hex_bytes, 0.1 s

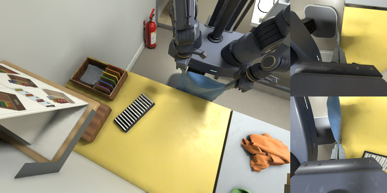R 187 619 432, 19 98 -9, -43 0 -90, 2. L 396 620 333, -24 97 11, -43 0 -90, 2. Base. Camera 801, -4 91 42, 100 4 0

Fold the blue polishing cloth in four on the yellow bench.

7E580B8448038007F5FFF82F8088387FE8027EFFFF800800800
